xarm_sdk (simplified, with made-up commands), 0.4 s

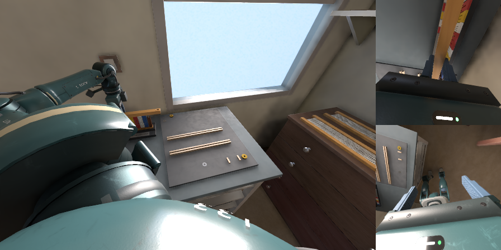R 390 -145 473, 0 0 -100, 0 -100 0, 110. L 190 648 174, -1 -1 -100, 51 86 -1, 22. Base. Head 47 42. Camera 86 61 554, 51 54 -67, 73 -68 0
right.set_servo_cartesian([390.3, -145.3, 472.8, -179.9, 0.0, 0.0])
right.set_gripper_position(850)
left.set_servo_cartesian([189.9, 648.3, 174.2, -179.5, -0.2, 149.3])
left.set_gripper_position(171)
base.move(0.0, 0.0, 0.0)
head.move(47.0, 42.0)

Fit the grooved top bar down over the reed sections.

right.set_servo_cartesian([390.3, -145.5, 472.5, -180.0, 0.0, 0.0])
left.set_servo_cartesian([148.4, 693.3, 172.4, -179.5, -0.3, 150.3])
left.set_gripper_position(0)
base.move(0.0, -0.1, 0.0)
